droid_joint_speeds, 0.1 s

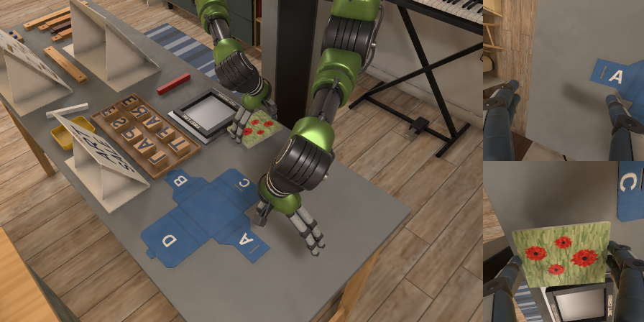R joints -46 -9 93 35 -100 68, 243 29 67, 2 -1 -100, 93 -36 2, 126, tips 0 -72 145, 12 71 146, -12 71 146. L joints 9 15 76 25 -98 75, 548 280 119, 3 24 -97, -14 -96 -24, 126, tips 0 75 145, 12 -74 147, -12 -74 147. Torso joints 819. Base. Camera 970 445 845, -56 -37 -74, -51 86 -3

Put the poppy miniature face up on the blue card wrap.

[0.14, 0.18, -0.22, -0.02, 0.38, 0.43, 0.12, 0.000, 0.000, 0.000, 0.000, 0.000, 0.000, 0.000, 0.000, 0.000, 0.00, -0.01, 0.01, 0.00, 0.00, 0.00, 0.00, 0.000, 0.000, 0.000, 0.000, 0.000, 0.000, 0.000, 0.000, 0.000, 0.000, 0.000, 0.000, 0.00]
